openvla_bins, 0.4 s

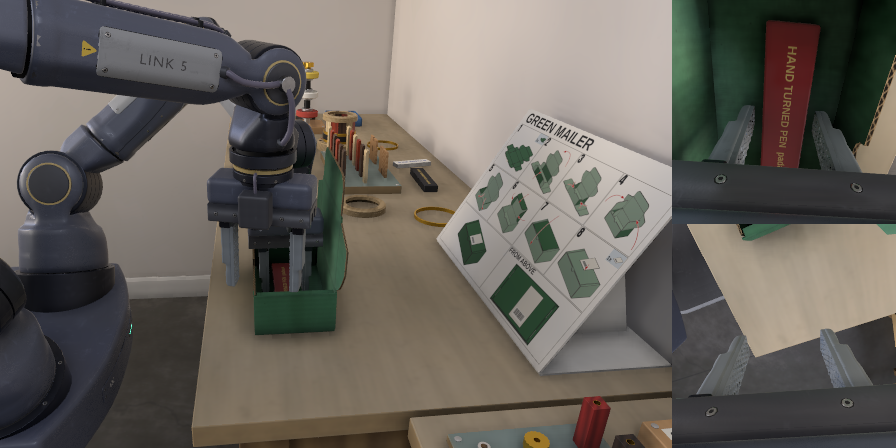R -83 60 632, -4 92 38, 99 8 -9, 62. L -80 94 865, -4 92 39, -99 3 -15, 50. Base. Camera 445, 4 -92 -39

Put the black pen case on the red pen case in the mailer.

128 128 128 128 128 128 144 129 91 114 128 128 128 117 128 128 128
